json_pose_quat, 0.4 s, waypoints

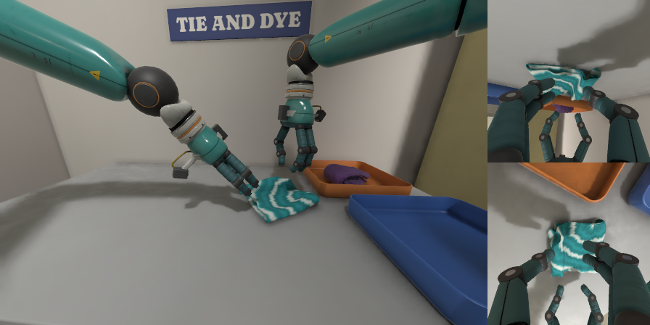R 595 -65 88, -2 6 -100, -87 -50 -1, 42, tips 0 -30 145, 12 29 147, -12 29 146. L 529 44 59, 32 -57 -76, 86 51 -2, 42, tips 0 30 146, 12 -29 147, -12 -29 146. Base. Head 6 17. Camera 195 9 207, 95 10 -29, 10 -99 0
{"right": {"position": [0.595, -0.065, 0.088], "rotation": [0.019, -0.864, 0.502, 0.023], "gripper": 0.042, "thumb": [0.000, -0.030, 0.145], "index": [0.012, 0.029, 0.147], "middle": [-0.012, 0.029, 0.146]}, "left": {"position": [0.529, 0.044, 0.059], "rotation": [0.297, 0.462, 0.816, -0.181], "gripper": 0.042, "thumb": [0.000, 0.030, 0.146], "index": [0.012, -0.029, 0.147], "middle": [-0.012, -0.029, 0.146]}, "base": [0.000, 0.000, 0.000], "head": [0.102, 0.298]}

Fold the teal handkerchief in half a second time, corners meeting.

{"right": {"position": [0.611, -0.058, 0.069], "rotation": [0.028, -0.823, 0.565, 0.049], "index": [0.012, 0.029, 0.146], "middle": [-0.012, 0.028, 0.146]}, "left": {"position": [0.575, 0.033, 0.064], "rotation": [0.104, 0.558, 0.820, -0.077], "gripper": 0.041}}
